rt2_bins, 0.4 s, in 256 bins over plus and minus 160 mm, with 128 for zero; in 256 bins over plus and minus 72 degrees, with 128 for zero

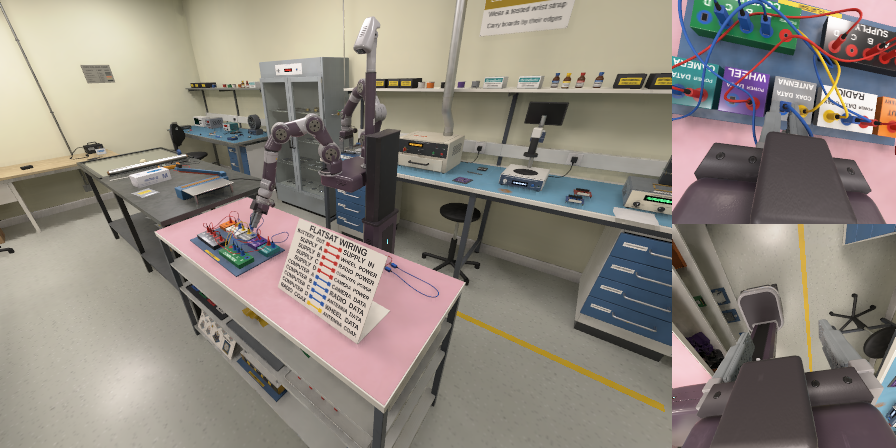R 309 -273 311, 0 0 -100, 0 -100 0, 94. L 271 576 92, 2 57 -82, 100 -4 0, 14. Base. Camera -903 1273 773, 58 -67 -47, -77 -64 -3

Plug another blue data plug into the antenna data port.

0 128 128 128 128 128 128 0 129 128 117 128 128 128 255 128 128 128
